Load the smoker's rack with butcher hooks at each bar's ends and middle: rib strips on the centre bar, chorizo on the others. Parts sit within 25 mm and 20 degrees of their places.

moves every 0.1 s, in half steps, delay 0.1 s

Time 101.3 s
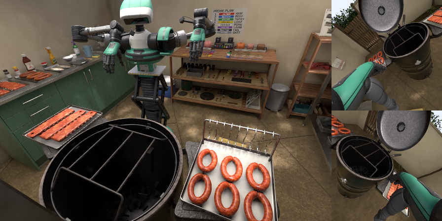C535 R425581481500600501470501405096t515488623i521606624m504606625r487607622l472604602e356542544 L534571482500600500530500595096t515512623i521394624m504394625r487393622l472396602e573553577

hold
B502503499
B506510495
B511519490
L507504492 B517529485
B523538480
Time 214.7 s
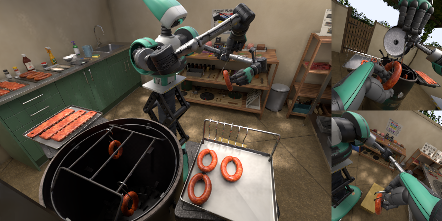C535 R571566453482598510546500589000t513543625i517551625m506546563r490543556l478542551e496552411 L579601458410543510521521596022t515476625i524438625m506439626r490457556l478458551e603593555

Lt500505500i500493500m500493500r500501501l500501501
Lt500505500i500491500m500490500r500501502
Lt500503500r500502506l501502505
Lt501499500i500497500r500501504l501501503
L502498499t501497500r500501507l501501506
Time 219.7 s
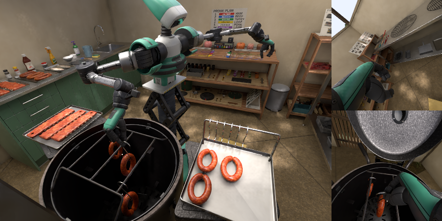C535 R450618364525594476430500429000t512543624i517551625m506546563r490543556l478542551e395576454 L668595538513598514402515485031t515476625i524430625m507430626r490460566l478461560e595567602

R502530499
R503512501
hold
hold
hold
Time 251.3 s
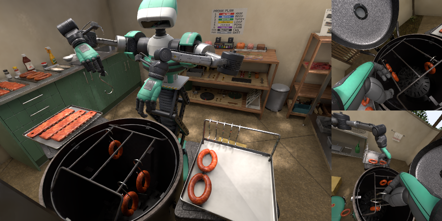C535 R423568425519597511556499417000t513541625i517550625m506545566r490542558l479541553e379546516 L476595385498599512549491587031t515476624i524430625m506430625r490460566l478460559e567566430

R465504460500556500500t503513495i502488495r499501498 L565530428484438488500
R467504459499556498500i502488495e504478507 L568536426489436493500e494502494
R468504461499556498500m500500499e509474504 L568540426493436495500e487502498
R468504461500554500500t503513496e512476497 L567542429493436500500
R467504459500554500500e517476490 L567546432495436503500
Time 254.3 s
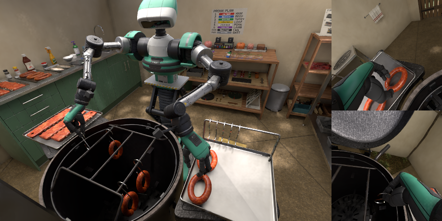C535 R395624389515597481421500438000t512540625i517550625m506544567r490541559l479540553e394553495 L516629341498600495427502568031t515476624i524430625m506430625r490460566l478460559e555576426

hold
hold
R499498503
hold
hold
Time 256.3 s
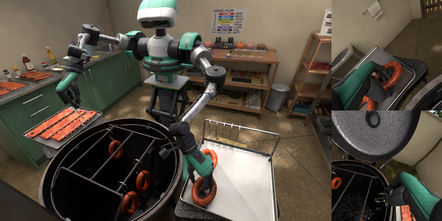C535 R400589397519597485439500421000t512540625i517550625m506544567r490541559l479540553e387539508 L520646337498600495426502567024t515473624i524434625m506434625r490460566l478460559e550581426

R539462563498432501500t504512496i502491496m500501498r500501498l500501499e462508554 Li499500500m500504500
R540462565500430500500t504513496i502489496m500500498r500501498l500501498 Lt500497499i499502499m500500499
R540464565501428502500m500500498 Lt501488497i499503499m500501499r500500498l500500499
R539466563501426502500i502487495m500500498 Lt502482495i499507498m500504498r500500497l501500497
R538466561501426502500r500500499 Lt502482496i499508498m500507498
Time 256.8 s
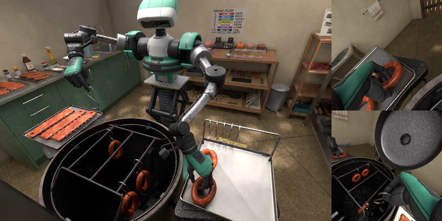C535 R410579414522597497494499400000t513542624i517550625m506545564r490543557l478541552e378541521 L520646337498600495426502567021t515472624i523436625m506436625r490460565l478460559e550582426

R539466563501428502500 Lt502485496i499509497r500500497
R541466564501428502500e498510497 Lm499508497r500500497l500500498
R541466564500426500500e503504489 Ll500500498
R543466563503428501500 L500498500m499507497r500500497l500500498
R543466563503432501500 Ll500499498
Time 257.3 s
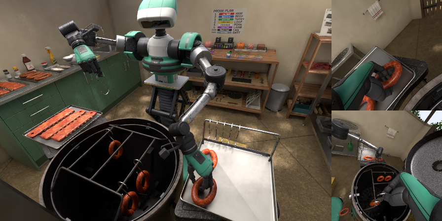C535 R420570431518598510556499417000t513541625i519549625m506545563r490543556l478541551e376545523 L520646337498600495426502567019t515470624i523437625m506437625r491460561l479460555e550582426

R541468559501436502500 Lr500499497l500499498
R539472551501444502500
R537480536503454501500e516492475 Ll500499498
R535488521503466501500e517490474 Lr499499499
R532494503502476499500t503511496i500490495e517494474
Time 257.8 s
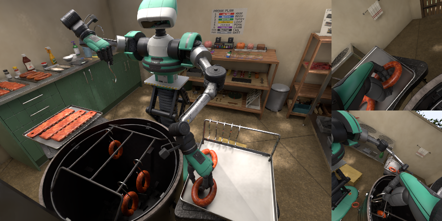C535 R430562445509598518590500457000t513542625i519549625m506545563r490543556l478541551e378545518 L520646337498600495426502567019t515470624i523437625m506437625r491459557l479459552e550582426

R526500492502486499500t503508497i499493497
R520502486502492499500t503506498i499494498m500500502r500500501l501500501 Lt501485495r500499499
R515504487i499496498r500499502
R510504490i500495498m500500503l501499502
R505502493r500499502
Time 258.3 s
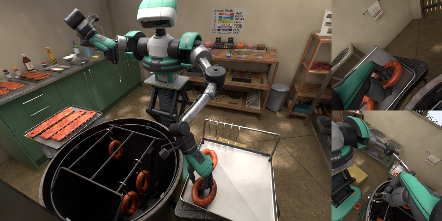C535 R436562443507598520595500469000t513541624i517550625m506545564r490542557l479541552e382544512 L520646337498600495426502567019t515470624i523437625m506437625r490458556l478459551e550581426

hold
hold
hold
L501486502
L501470502
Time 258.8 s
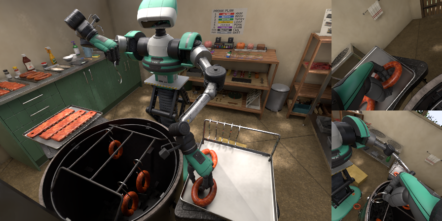C535 R437562442507598520595500469000t513541624i517551625m506545566r490541559l479540553e383544511 L520646337498600495426502567019t515470624i523437625m506437625r490458556l478459551e550581426

Rm500499501 L501444502
L499420503500502500500
L501396502498508501500
L501386502496514505500e538458506
L502386503492528509500e560458516
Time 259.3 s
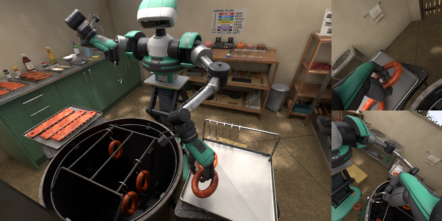C535 R437562442507598520595500469000t513541624i517551625m506544567r490541559l479540553e383544511 L520630337497600495427502568019t515470624i523437625m506437625r490458556l478459551e555576426

L503390505487542514500
L506394506483554519500
L506398503481558520500
L506410503483556519500
L504424502484548516500
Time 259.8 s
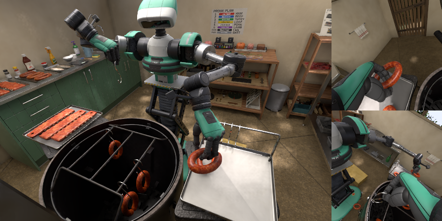C535 R437562442507598520595500469000t513541624i517551625m506544567r490541559l479540553e383544511 L520602338481597488457503590019t515470624i523437625m506437625r490458556l478459551e573568433

L501446502488534511500
L500466500493520508500
L499484498496510505500
L500494500
hold
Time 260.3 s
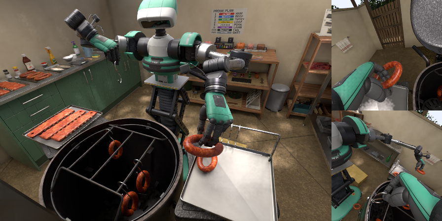C535 R437562442507598520595500469000t513541624i517551625m506544567r490541559l479540553e383544511 L520590338469594486483509598019t515470624i523437625m506437625r490458556l478459551e580567437

hold
hold
hold
L500500500
hold
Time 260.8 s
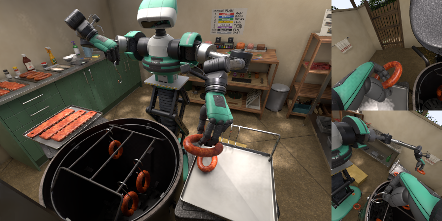C535 R437562442507598520595500469000t513541624i517551625m506544567r490541559l479540553e383544511 L520590338469594486483509598019t515470624i523437625m506437625r490458556l478459551e580567437

L498500501
hold
hold
hold
L494498510502504503500
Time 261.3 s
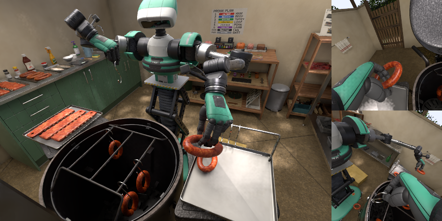C535 R437562442507598520595500469000t513541624i517551625m506544567r490541559l479540553e383544511 L520590338469594486483509598019t515470624i523437625m506437625r490458556l478459551e580567437

L486498520503510505500
L472498535507522508500
L458500552510534513500
L444500567513546518500t502486496r500499500
L436500576515554522500e512498509
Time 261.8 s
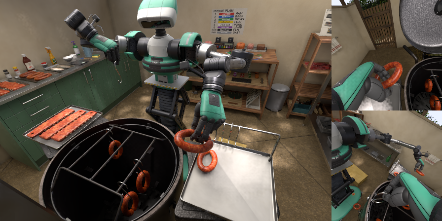C535 R437562442507598520595500469000t513541624i517551625m506544567r490541559l479540553e383544511 L514590345462592496497503600018t515470623i523437625m506437625r490458556l478459551e582568439

L433500580516560523500
L431500581517562525500
R500500500 L430504579518562524500
L430502575518562524500
L430502575518562527500
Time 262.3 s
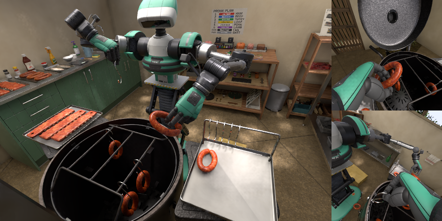C535 R437562442507598520595500469000t513541624i517551625m506544567r490541559l479540553e383544511 L496591367452582532547493588018t515470624i523437625m506437625r490457556l478459551e582569439

L430504575518562527500
L429504578518562524500
L426502580518562524500e435522468
L424504581518560524500
L422504582517560525500
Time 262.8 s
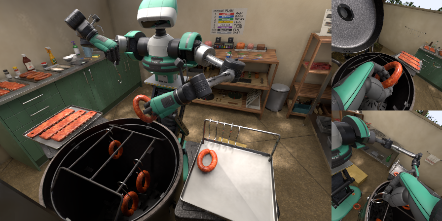C535 R437562442507598520595500469000t513541624i517551625m506544567r490541559l479540553e383544511 L478591389464564568587497548018t515470624i523437625m506437625r490457556l478459551e569575431

L421506583516556523500
L421504580516550521500
L425502571512536514500
L430500559508524509500e439512494
L434500550503514505500e455504498
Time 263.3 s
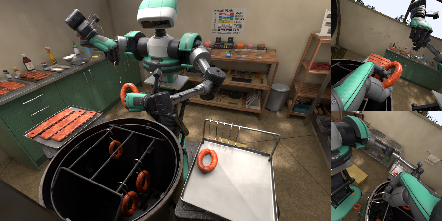C535 R437562442507598520595500469000t513541624i517551625m506544567r490541559l479540553e383544510 L459592410491548587599511505018t515470624i523437625m506437625r490457556l478459551e547583425

L439500542502508503500e460504498
L449498532e470504501
L462498522e479502500
L481498511
L493500504
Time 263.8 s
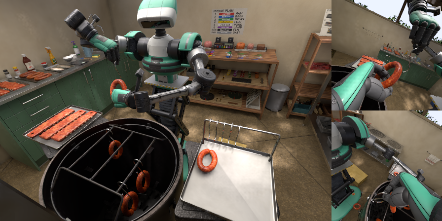C535 R437562442507598520595500469000t513541624i517551625m506544567r490541559l479540553e383544511 L445592420496546589599513497018t515470624i523437625m506437625r490457556l478459551e537584425

hold
hold
hold
hold
L503498501
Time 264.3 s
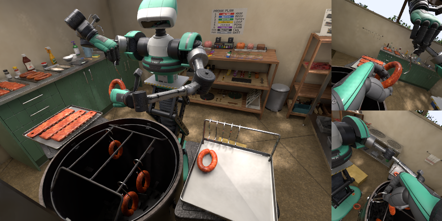C535 R437562442507598520595500469000t513541624i517551625m506544567r490541559l479540553e383544511 L444592420496546589599513498018t515470624i523437625m506437625r490457556l478459551e536584425

hold
hold
hold
L497494511502500503500
L495488524504498507500
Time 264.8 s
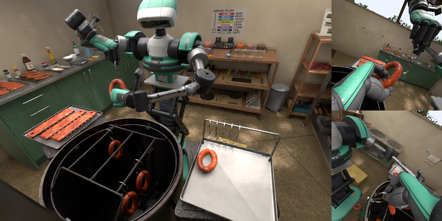C535 R437562442507598520595500469000t513541624i517551625m506544567r490541559l479540553e383544511 L444592420496546589599513498018t515470624i523437625m506437625r490457556l478459551e537584425

L499486538
L501488546502498503500
L502498547502500503500
L502512540
L502524527t501487496i499509497
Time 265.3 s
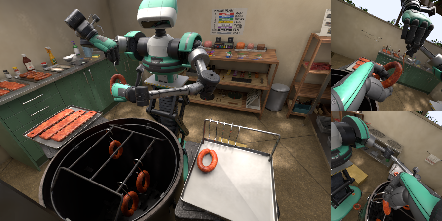C535 R437562442507598520595500469000t513541624i517551625m506544567r490541559l479540553e383544511 L443590430493544589599517499018t515470624i523437625m506437625r490457556l478459551e542587426

L502530515
L500528500
L497520488
L497510488
hold
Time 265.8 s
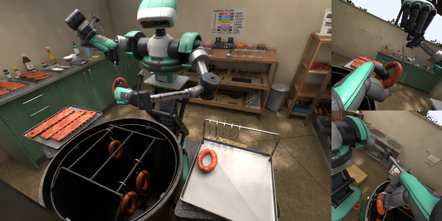C535 R437562442507598520595500469000t513541624i517551625m506544567r490541559l479540553e383544511 L443596432493544590598518499018t515470624i523437625m506437624r490457556l478459551e544590427

hold
hold
Lt500493499i499504499m500503499
Lt500499500i500501500m500501500
Lt500501500i500499500m500499500
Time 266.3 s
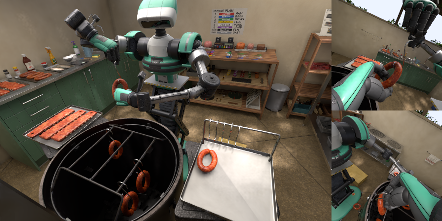C535 R437562442507598520595500469000t513541624i517551625m506544567r490541559l479540553e383544511 L443597432493544590598518499019t515471624i523437625m506437625r490457556l478459551e543590427

Lt500501500i500498500m500498500
Lt500501500i500498500m500497500
Ri501493498 Lt500502500i500497500m500497500
L501500502t500505500i500495500m500494500r500501502l500501501
Lt500506500i500494500r500502506l500502505
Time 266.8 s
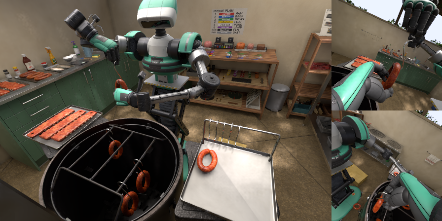C535 R437562442507598520595500469000t513541624i517551625m506544567r490541559l479540553e383544511 L443597432493544590598518499026t515474624i523433625m506434625r490457556l478459551e543590427

Lt500503500i500496500r500501505
Lr500501503l500501503
L500496493r500500502l501500502
L502490483r500500502e494486494
L506482471497500499500r500500502l501500502
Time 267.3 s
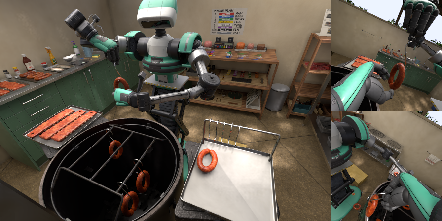C535 R437562442507598520595500469000t513541625i517550625m506544567r490541559l479540553e383544511 L443596431493544590598518499034t515478624i523429625m506429625r490459562l478461556e543590427

L516478460493500500500r500500502l500500502
L531472461487502501500t500499500r500501503l500500502
L553474472476506502500t501493499i500503500m500502500r500501501l500500501
L574474480464508502500t500499500i501500500m500500501r500500501l500500501
L591468482457510502500t500493499i500503500m500503500r500500499l500500499
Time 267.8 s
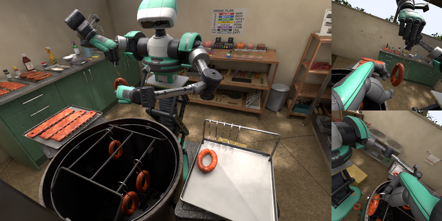C535 R437562442507598520595500469000t513541625i517550625m506544567r490541559l479540553e383544510 L452591422495555583598518494030t515475624i523430625m506430625r490460565l479461559e545585425

R498498497500504500500 L602470485451512503500t500502500i500500501m500500501r500500501l500500501e571456507
R491500489500510500500 L607478489449514504500t500502501
R481502479500520500500 L609494497448512502500i500499500m500499500
R473506469500530500500 L607514510450512501500
R468506461499540498500 L603532522453512502500
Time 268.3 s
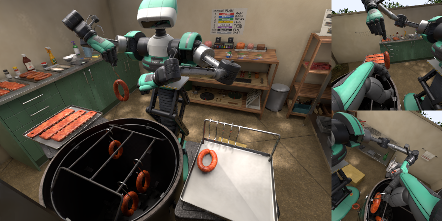C535 R434563439509598519591500460000t513541624i517550625m506544567r490541559l479540553e383544511 L479588418500586552596514477031t515476625i524430626m506430626r490460566l478461560e565576429

R464506454499548498500t502508498i501492497e493492516 L596546530455512503500
R459506450499552498500t503510497i502491497m500501499r500501499 L592556535459510501500
R458506451500554500500t503511497i502490497m500501498r500501498l500501499 L586562538462510501500
R459508450501556497500t503512496i502489496m500500497 L578572538466508501500
R460508451499556498500t503513495i501488495m500500497r500501498l500501498 L567582535470508501500
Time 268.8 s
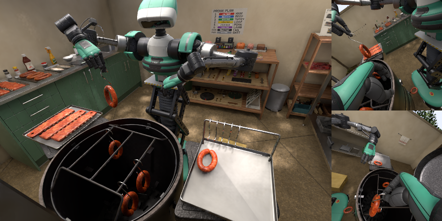C535 R425565426517598514565500424000t513541625i518549625m506545566r490542558l479541553e381543514 L503602424500599516593505464031t515476625i524430625m506430625r490460566l478461560e591570447

R460508451499556498500e500484512 L552592535478506501500
R461506453499556498500t504514495i502488495m500501499 L540598533484504500500
R463508452500556500500t504514496r499500499 L527602531491502501500
R463508452500556500500 L518606527
R465508451499556498500 L511608526
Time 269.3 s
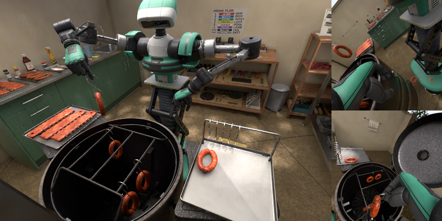C535 R415568413523597504520500402000t512541624i517549625m506545563r490543556l478541551e381540516 L514627433500600500592500460031t515476625i524430625m506430625r490460566l478461560e603560465

R465508451499556498500e517476490 L507608524
R464508449500556500500e525474483 L502608524
R462506450500556500500e530476476 L500608523
R464510449500554500500e535482468 L498610524
R464510449500552500500e539486464 L494608522
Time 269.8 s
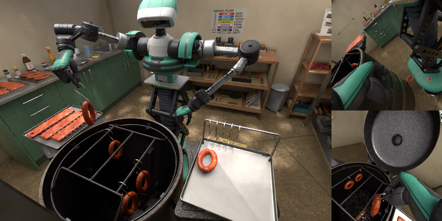C535 R405570400523597493470500404000t512542625i517549625m506545563r489543556l478541551e386535512 L516656439500600501592500460031t515476625i524430625m506430625r490460566l478461560e601565461

R467512454500546500500 L490608519
R472518463500538500500 L488608519
R480532473500528500500 L488608519
R486548480500520500500 L486608520497498499500
R491570489500512500500 L486608520e460564475
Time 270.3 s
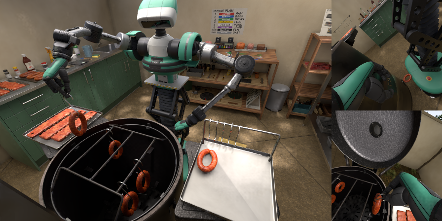C535 R397576390520597486440500420000t511542624i517549625m506545563r489543556l478541551e394535503 L513685444500600501592500460031t515476625i524430625m506430625r490460566l478461560e594580453

R497590495e493522495 L486608520
R499604498e490526494 L487604514
R500608500e489532493 L489600518500500500500
R501610502e492532491 L490578515
R501606502 L494552510
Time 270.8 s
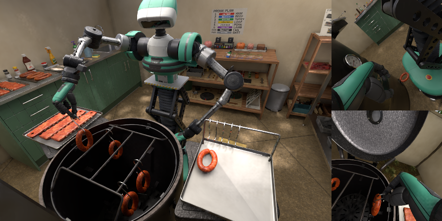C535 R396601389519597485437500422000t511542624i517549625m506545563r489543556l478541551e393542500 L509713449500600500592500460031t515476625i524430625m506430625r490460566l478461560e583598449

R503592501 L499526505
R503576501
R502554499
R502534499e496528493
R502516499e495520499
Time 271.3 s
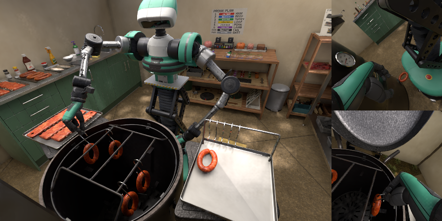C535 R397622388519597485437500422000t511542624i517549625m506545563r489543556l478541551e392550497 L509718450500600500592500460031t515476625i524430625m506430625r490460566l478461560e580603449

hold
hold
hold
hold
hold
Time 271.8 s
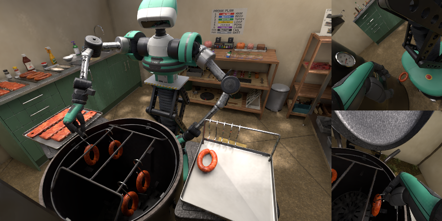C535 R397623388519597485437500422000t511542624i517549625m506545563r489543556l478541551e392553497 L509718450500600500592500460031t515476625i524430625m506430625r490460566l478461560e580603449

R503504501500504500500
R505510501500510500500
R510516501500514500500 L500500500
R514518501500518500500
R523516496500514500500
R529512490500508500500
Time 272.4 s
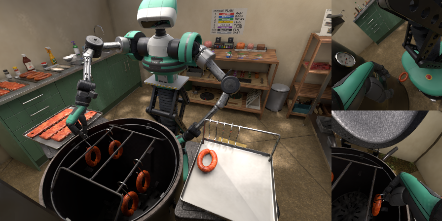C535 R399626388518597483430500428000t511542624i517549625m506545563r489543556l478541551e394553495 L509718450500600500592500460031t515476625i524430625m506430625r490460566l478461560e580603449

R530508487
R528508488e509522488
R517518493e499534491
R502530499e493540500
R493532504e493530500
